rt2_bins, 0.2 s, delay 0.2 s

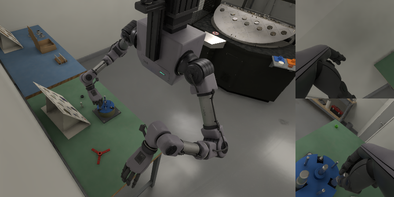R 246 -376 136, -1 2 -100, 0 100 2, 6, tips 15 34 124, 21 55 125, 5 56 125, -11 40 59, -27 38 54. L 440 270 409, 0 0 -100, -100 0 0, 96, tips 15 12 123, 26 -105 124, 5 -106 125, -16 -106 122, -40 -102 103. Base. Camera 650 517 1193, -50 -48 -72, -73 68 5

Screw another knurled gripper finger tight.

0 129 127 128 128 128 52 255 128 128 128 128 128 128 128 128 128 128 129 127 128 129 127 128 128 128 128 128 128 0 128 128 128 128 128 128 128 128 128 128 128 128 128 128 128 128 128 128
